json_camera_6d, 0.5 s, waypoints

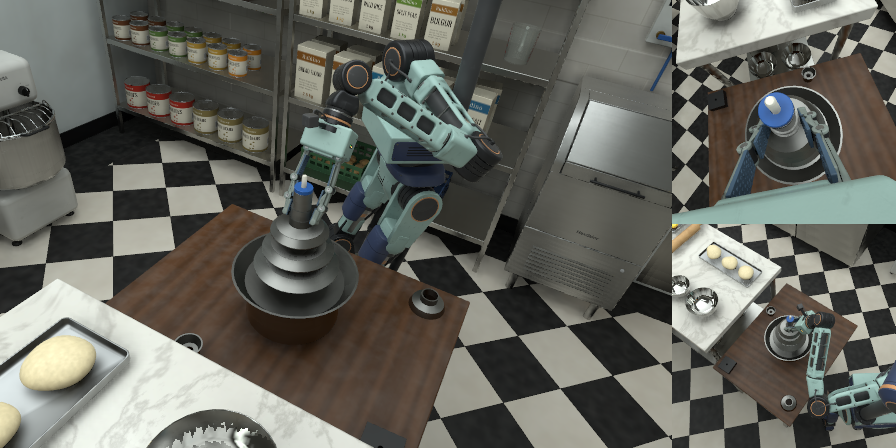R -67 -29 958, -35 93 7, -90 -36 26, 49. Base. Camera 866, 12 -79 -60
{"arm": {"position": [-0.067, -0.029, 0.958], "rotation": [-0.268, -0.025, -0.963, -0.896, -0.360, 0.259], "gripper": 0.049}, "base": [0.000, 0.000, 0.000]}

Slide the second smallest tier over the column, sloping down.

{"arm": {"position": [-0.067, -0.026, 0.961], "rotation": [-0.264, -0.033, -0.964, -0.896, -0.362, 0.258], "gripper": 0.036}, "base": [0.000, 0.000, 0.000]}
